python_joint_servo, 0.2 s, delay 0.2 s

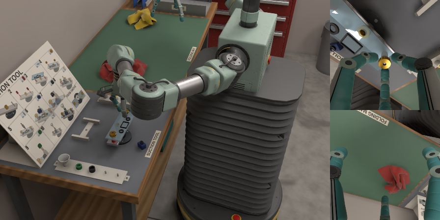R joints 112 41 -77 109 -118 141 110, 410 -191 1058, 0 0 -100, 0 100 0, 142, tips 0 -82 147, 71 41 147, -71 41 147. L joints 112 67 -108 122 -115 106 14, 396 335 882, 0 0 -100, 99 -11 0, 30, tips 0 23 147, 20 -12 147, -20 -11 147. Torso joints 248. Base. Camera -156 1327 1784, 28 -73 -63, -93 -36 0
right.servo_j([1.961, 0.713, -1.347, 1.901, -2.064, 2.454, 1.922])
right.gripper.move(0.142)
right.move_thumb(0.000, -0.082, 0.147)
right.move_index(0.071, 0.041, 0.147)
right.move_middle(-0.071, 0.041, 0.147)
left.servo_j([1.951, 1.165, -1.881, 2.125, -2.011, 1.842, 0.244])
left.gripper.move(0.030)
left.move_thumb(0.000, 0.023, 0.147)
left.move_index(0.020, -0.012, 0.147)
left.move_middle(-0.020, -0.011, 0.147)
torso.move(0.248)
base.move(0.000, 0.000, 0.000)

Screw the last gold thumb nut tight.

right.servo_j([1.960, 0.713, -1.347, 1.901, -2.064, 2.454, 1.922])
left.servo_j([1.861, 1.171, -1.770, 2.125, -2.059, 1.907, 1.338])
left.gripper.move(0.029)
